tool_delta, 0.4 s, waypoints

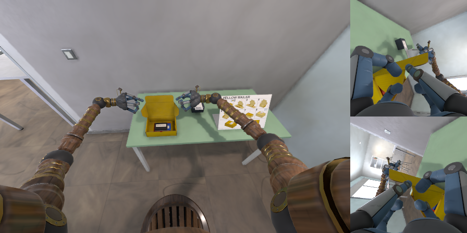R 22 610 712, -95 23 23, 12 91 -41, 15, tips 0 0 179, 34 0 132, 0 35 133, -34 0 132. L -264 610 696, 92 22 33, 7 -91 42, 14, tips 0 0 179, 34 0 132, 0 -34 132, -34 0 132. Base. Camera 864, 0 75 66, 100 0 0

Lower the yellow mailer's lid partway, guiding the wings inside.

R506499514501501520499t500500499i500500500m500500500r500500500 L507501514500501480501i500500500m500500500r500500500 B500500500
